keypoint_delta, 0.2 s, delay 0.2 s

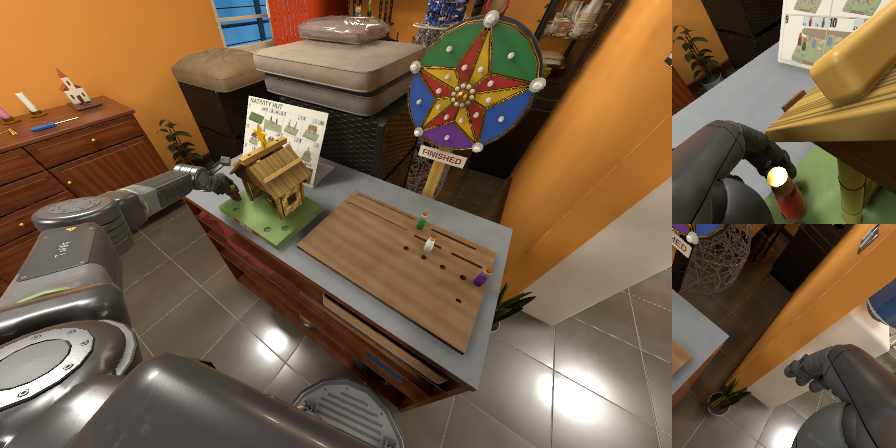R 504 144 144, 0 100 0, 50 0 87, 96, tips 15 -12 123, 21 106 124, 4 106 125, -13 107 122, -28 104 102. L -389 551 672, 33 93 18, 45 1 -89, 36, tips 14 -21 125, 24 -72 125, 6 -73 125, -10 -40 59, -22 -40 54. Base. Head 20 46. Camera 606, 0 73 68, 100 0 0

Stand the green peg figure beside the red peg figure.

L500498500502500497497500505t501501500i500499500m500499500r500500504l501501504 B500500500 E500500
